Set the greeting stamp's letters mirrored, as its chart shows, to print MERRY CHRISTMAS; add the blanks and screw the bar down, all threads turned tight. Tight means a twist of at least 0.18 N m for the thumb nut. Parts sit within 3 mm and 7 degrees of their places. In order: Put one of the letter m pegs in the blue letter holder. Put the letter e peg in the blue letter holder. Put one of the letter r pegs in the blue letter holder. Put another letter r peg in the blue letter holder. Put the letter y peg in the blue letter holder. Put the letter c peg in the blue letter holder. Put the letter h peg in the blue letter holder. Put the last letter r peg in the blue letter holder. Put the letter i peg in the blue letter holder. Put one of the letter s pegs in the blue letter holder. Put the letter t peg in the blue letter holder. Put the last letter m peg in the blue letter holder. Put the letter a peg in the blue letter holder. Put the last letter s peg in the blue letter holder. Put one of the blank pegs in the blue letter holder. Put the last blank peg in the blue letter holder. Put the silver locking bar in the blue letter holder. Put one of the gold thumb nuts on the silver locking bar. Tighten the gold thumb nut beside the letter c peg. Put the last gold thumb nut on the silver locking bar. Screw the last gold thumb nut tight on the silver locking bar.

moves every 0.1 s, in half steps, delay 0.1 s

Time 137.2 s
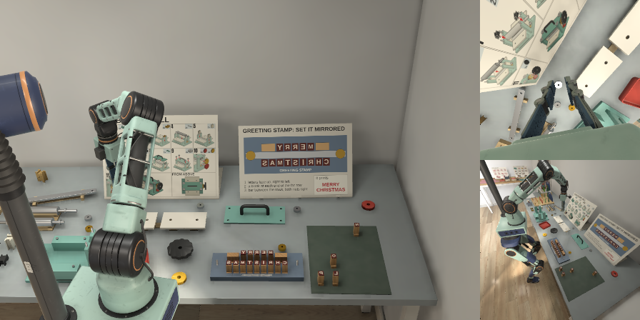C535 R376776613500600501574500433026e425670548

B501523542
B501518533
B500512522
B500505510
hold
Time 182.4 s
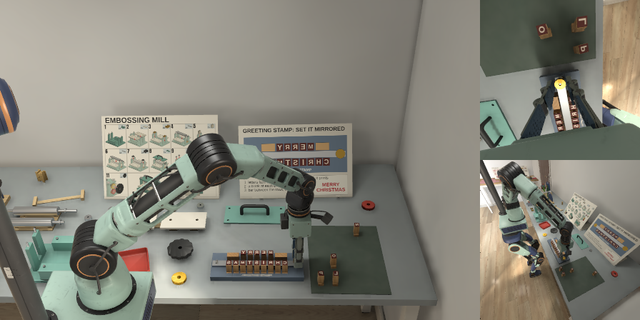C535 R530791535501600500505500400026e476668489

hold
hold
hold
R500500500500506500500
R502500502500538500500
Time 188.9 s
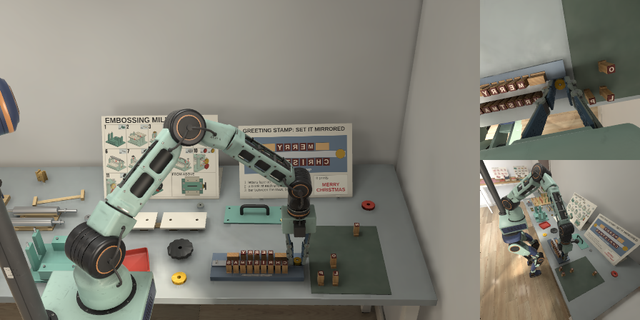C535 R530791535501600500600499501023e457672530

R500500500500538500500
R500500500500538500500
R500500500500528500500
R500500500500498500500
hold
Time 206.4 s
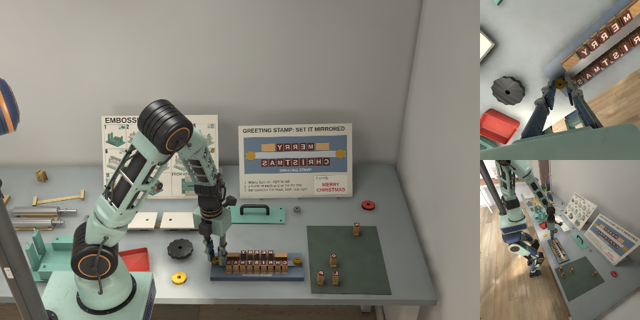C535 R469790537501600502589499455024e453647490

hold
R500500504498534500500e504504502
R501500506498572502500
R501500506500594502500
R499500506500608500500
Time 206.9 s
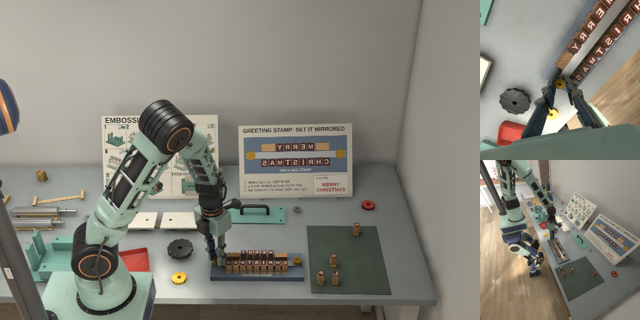C535 R469790537501600500569500427024e453647491

R499500506502612498500
R500500504502614498500
R501500504500614500500
R501500504500614500500
R500500504500612498500
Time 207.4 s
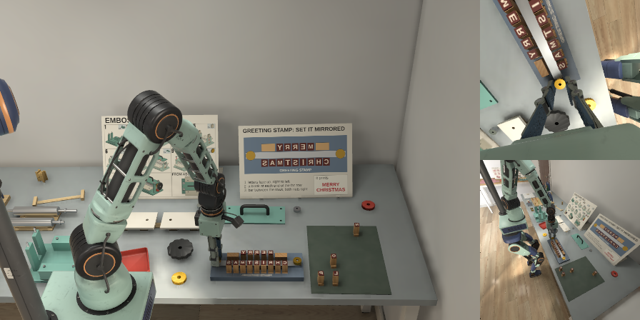C535 R469790537500600500472500404024e446645498

R500500504500612498500
R500500504502612500500
R501500504502614500500
R500500504500614500500
R500500504500612500500
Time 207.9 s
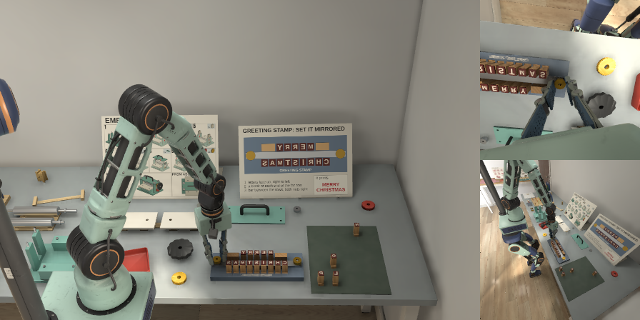C535 R469790537500600500403500476024e440644505

R500500504500614498500
R500500504500614498500
R500500504502612500500
R500500504502612500500
R500500504500612498500
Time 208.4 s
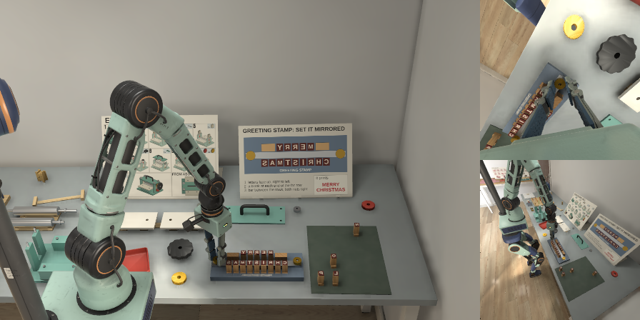C535 R469790537500600500424500565024e434644511

R500500504500612500500
R500500504502612500500
R500500504502612498500
R500500504500614498500
R500500504500614500500
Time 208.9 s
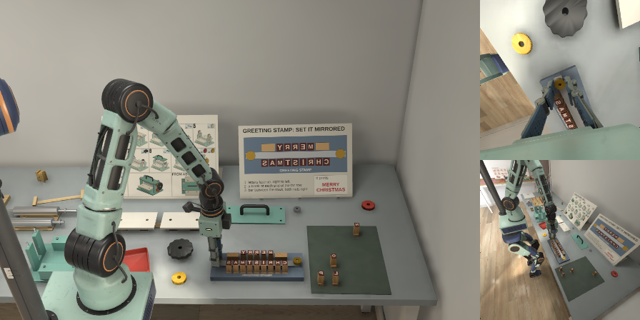C535 R469790537501600500528500596024e428645518

R500500504502614500500
R500500504502612498500
R500500504500612498500
R500500504500612500500
R500502504502612500500
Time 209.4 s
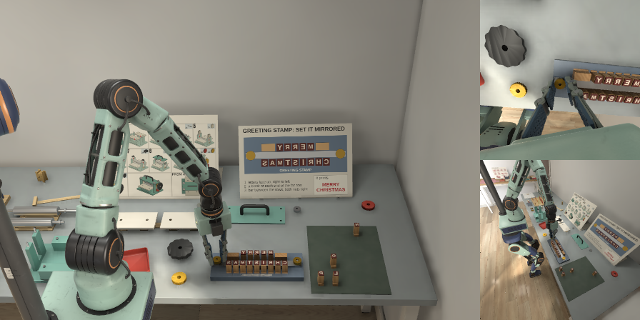C535 R469791537501600500597500523024e420648526

R500502504500612498500
R500502504500612498500
R500502504500612500500
R500502504500616500500e462532544
R500502504500610498500
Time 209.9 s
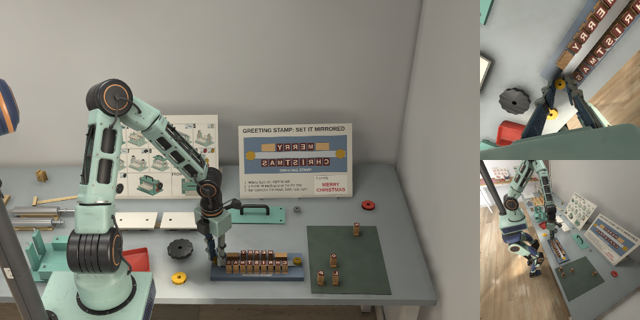C535 R469791537500600500568500427024e413653534

R500500504500600498500
R501500504500586500500
R501500504500550500500
R500500502500518500500
hold
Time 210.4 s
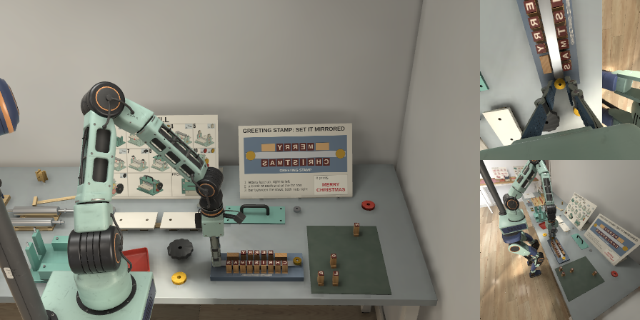C535 R469791537500600500504500400024e406659542

hold
R500500502500500500510
R500500502500500500505
hold
hold
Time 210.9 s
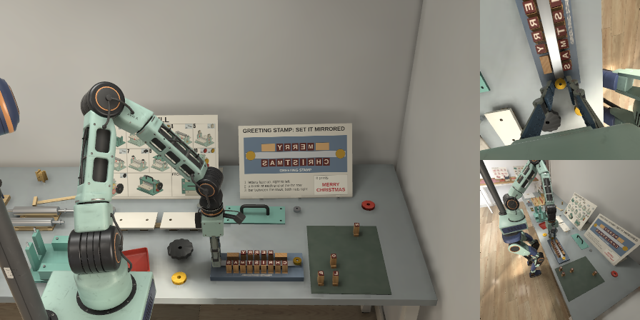C535 R469791537500600500503500400030e405660542

R500500500500480500500
R500502500500446500500
R502500500500416500500
R500500500500398500500
R500500500500388500500
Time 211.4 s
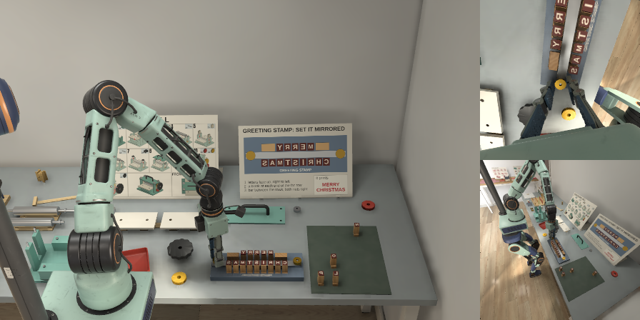C535 R469791538500600499548499412030e408657539

R500500500500388500500
R502498500500386500500
R500498500500388500500
R500500502500386500500
R500500500500386500500
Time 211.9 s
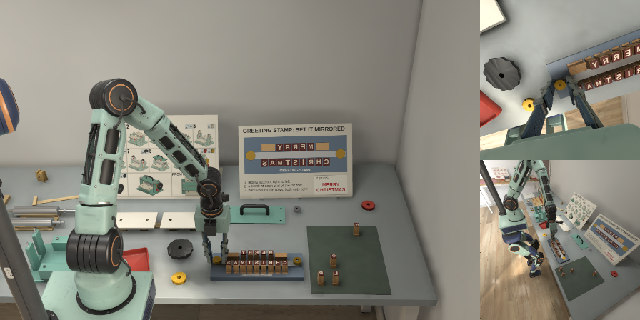C535 R469791538501600500600499499030e416650530

R500500500500386500500
R500500500500386502500
R500500500500388502500
R500500500500386500500
R500498500500386500500
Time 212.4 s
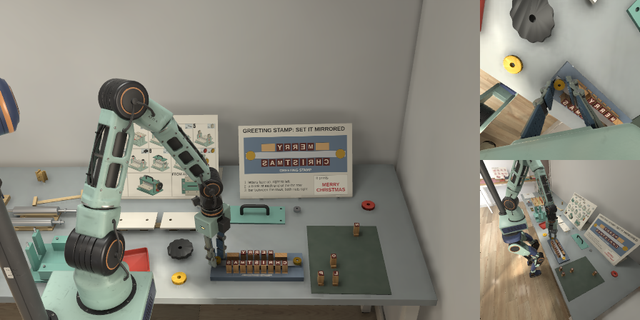C535 R469791538501600500549499587030e424646522

R500498500500386500500
R500500500500386500500
R500500500500386500500
R500500500500388500500
R500500500500386502500
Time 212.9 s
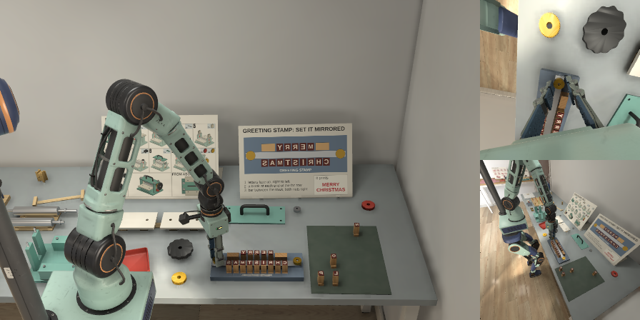C535 R469791538501600501447500585030e431644515

R500500500498386502500
R500500500500386500500
R500500500500386500500
R500500500500386500500
R500500502500386500500
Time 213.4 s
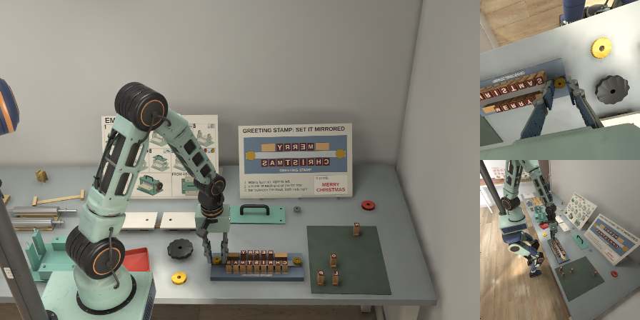C535 R469791538501600500400501494030e438644508

R500500500500386500500
R500500500500388500500
R500502500500388500500
R500502500500384500500
R500500500500386500500
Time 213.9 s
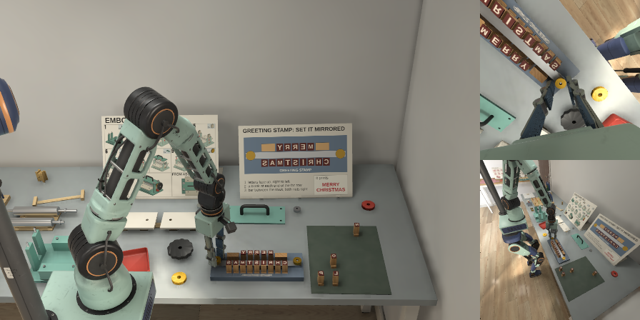C535 R469791538501600500457500410030e444644502

R500500500500386500500
R500500500502386500500
R500500500502392500500
R500500500500404500500
R500500500500432500500
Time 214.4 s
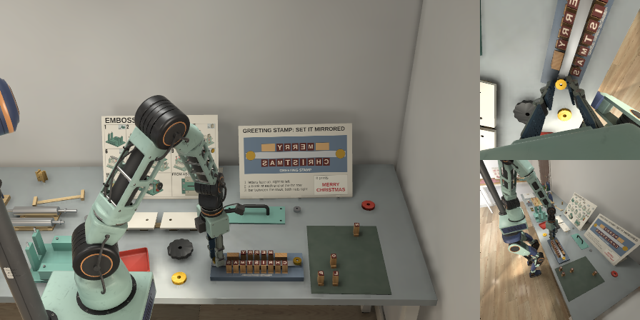C535 R469791538501600501556500417030e451646494

R500500500500468500500
R500500500
hold
hold
R500500500500500500488
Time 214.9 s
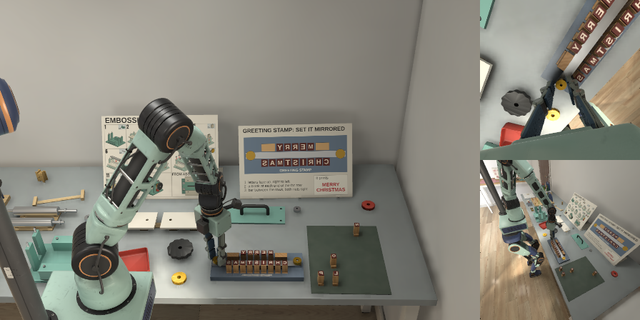C535 R469791538501600500573500432030e453647492

hold
hold
hold
hold
hold
R498500502502520500500
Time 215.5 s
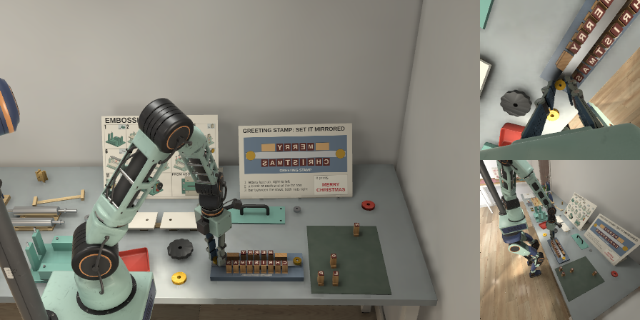C535 R469791538501600500573499432024e453647492

R498500500502554500500
R496500500502584500500
R496500500502604500500
R496500500500614502500
R496500501500614502500
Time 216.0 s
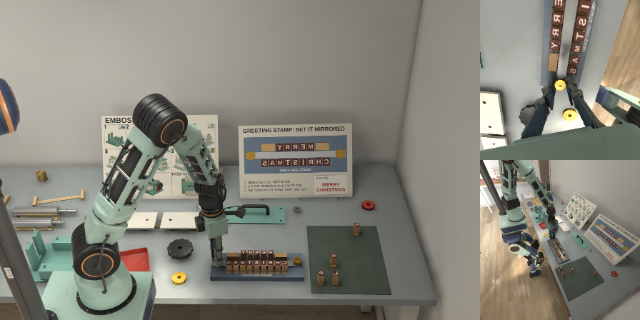C535 R469791537502600501526501403024e449645496

R496500501500614500500
R496500501500616500500
R498500502502614500500
R498500504502614500500
R498500504500616500500
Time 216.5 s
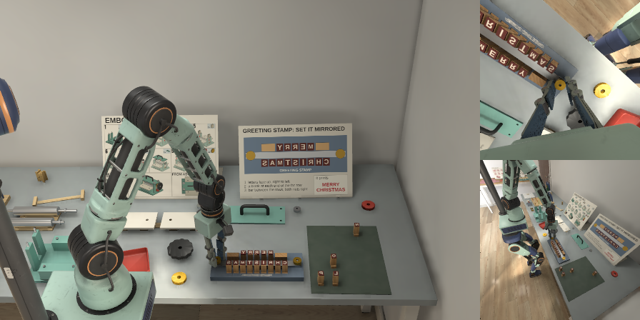C535 R469791537501600500429501430024e442644503

R498500504500618500500
R500500504502616500500
R500500504502614500500
R500500504502614500500
R501500504500616500500
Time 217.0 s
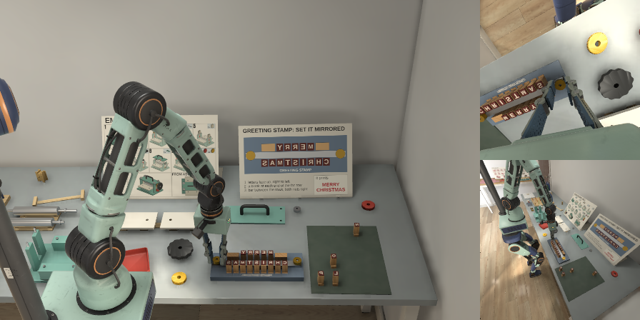C535 R469791537501600500404501530024e436644510

R501500504500616500500
R502500502502614498500
R504500502502616498500
R504500502500618500500
R504500500500616500500
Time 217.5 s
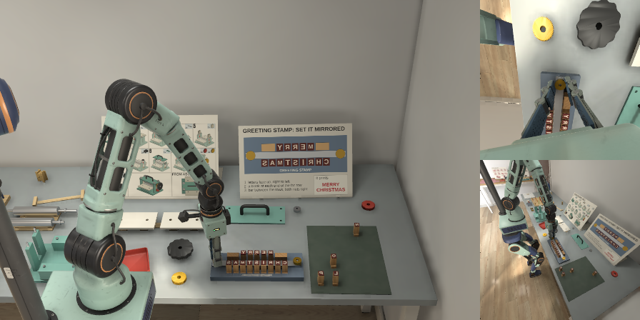C535 R468791537500600500480500598024e430645516

R504500500500614498500
R502500500500616498500
R502500498500616498500
R502500498498616500500
R502500498498614500500
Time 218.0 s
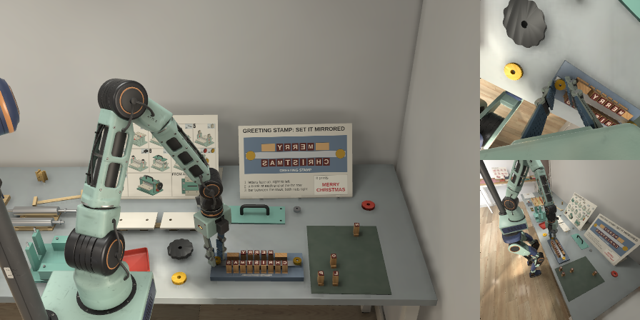C535 R469791538500600501577500564024e423647523

R502500496498616498500
R500500496498612498500
R500500496498614500500
R499500496498616500500
R499500496498614500500
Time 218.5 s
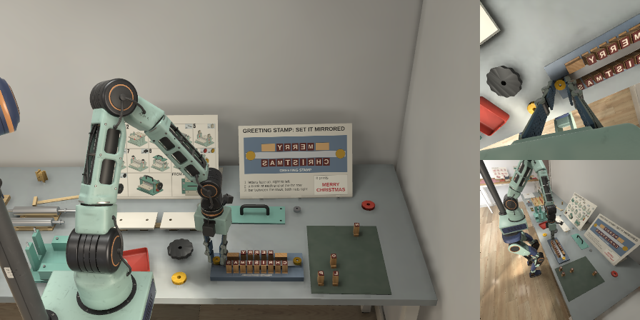C535 R469791538500600501593500464024e415651532

R498500498498614500500
R498500498498610500500
R496500498500596500500
R496500498500568500500
R496500500498532500500
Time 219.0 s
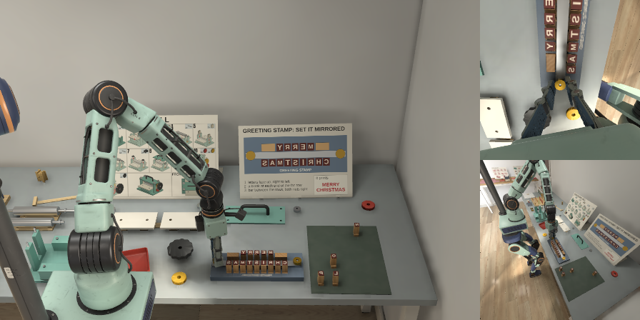C535 R469791537501600501527500404024e407658541

hold
R498500500500500502500
hold
hold
R496500500500498500510
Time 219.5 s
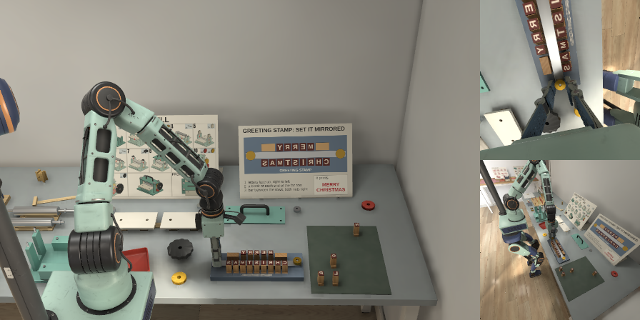C535 R469791537501600500504500400024e406659542

R496500500500498500505
hold
hold
hold
hold
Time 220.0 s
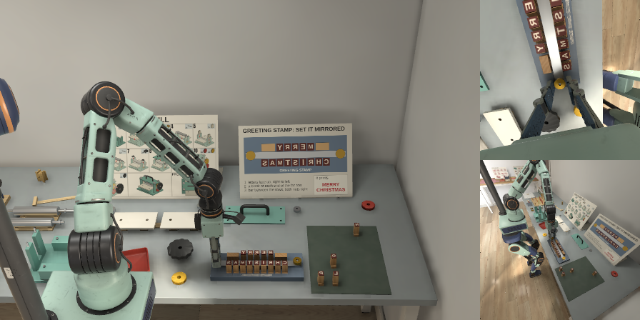C535 R468791537501600500505500400029e406659542

R500500500500482500500
R500500502500448500500
R500500502498416500500
R500500500498396500500
R498500500500388502500
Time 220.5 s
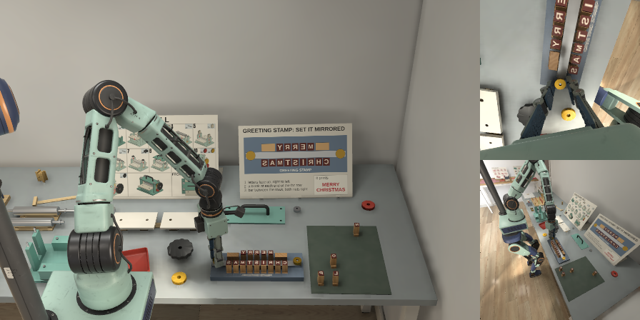C535 R468791537501600500548499412029e408657539

R500500500500388502500
R502500500500388500500
R500500500500384500500
R500498500500386500500
R500498500500388500500
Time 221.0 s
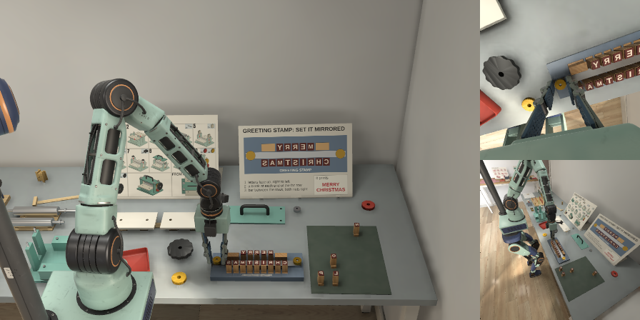C535 R468791537501600500600499500029e417650531

R500500500500386500500
R500500500500388500500
R500500500500386502500
R500500500500386502500
R500500500500386500500
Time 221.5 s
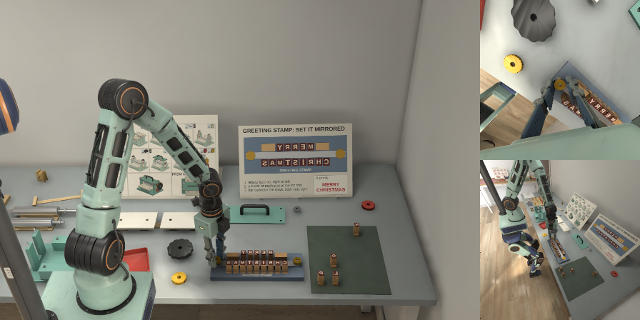C535 R469791537501600500548500588029e424646522

R500498500500388500500
R498500500500386500500
R500500502500384500500
R500500500500386500500
R500500500500386500500
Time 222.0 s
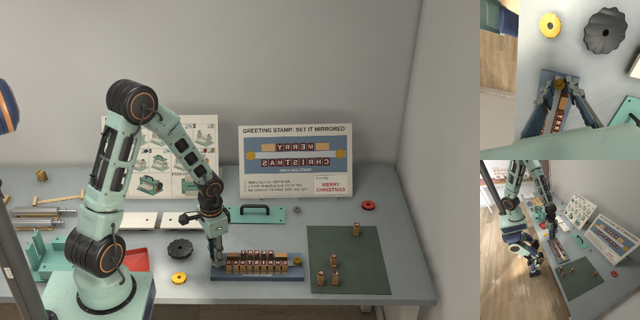C535 R469791538501600500455500589029e431644515

R500500500500386500500
R500500500500386500500
R500500500500388500500
R500500500500388500500
R500500500500388500500
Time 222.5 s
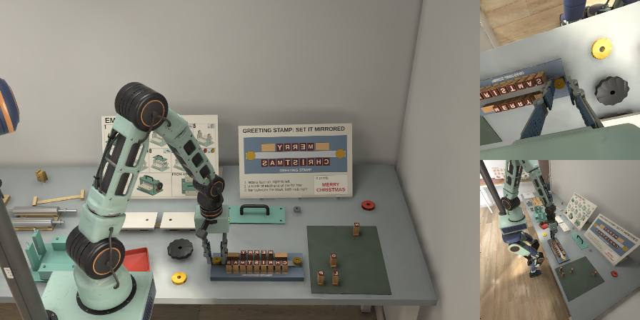C535 R469791538501600501400501492029e438644508

R500500500498388500500
R500500500498386500500
R500500500500386500500
R500500500500386500500
R500500500500388500500
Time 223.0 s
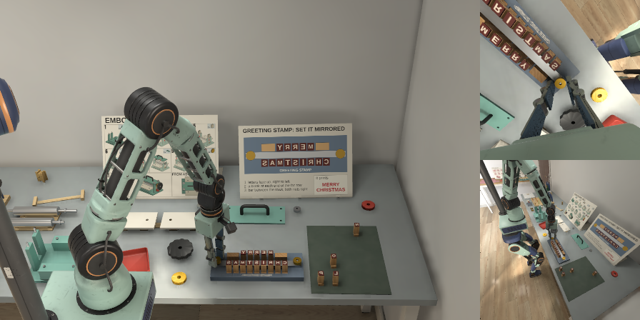C535 R469791538501600501458501409029e444644501

R500500500500386500500
R500500500500388500500
R500500500500392500500
R500500500500404500500
R500500500500432500500
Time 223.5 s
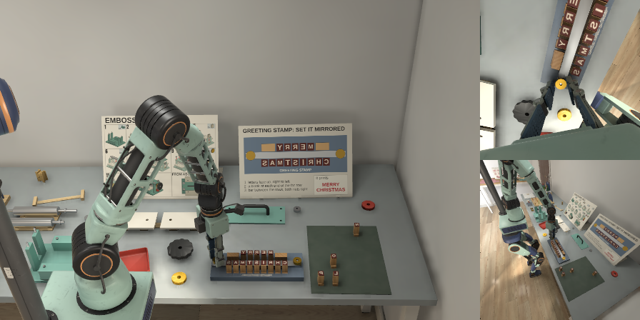C535 R469791538501600500557500418029e451646494

R500502500500468500500
hold
hold
hold
R500500500500502500488
hold
